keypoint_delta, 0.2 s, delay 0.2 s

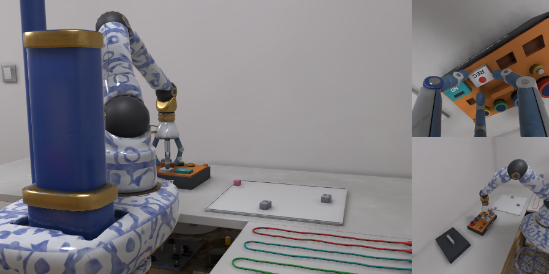R -138 322 1509, -1 100 0, -12 -1 99, 52, tips 0 -33 147, 29 17 146, -29 17 147. Base. Camera 401, 0 15 99, 100 1 0

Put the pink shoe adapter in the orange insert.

R589490485496500516504501483t500509500i491495500m508496500 B500500500
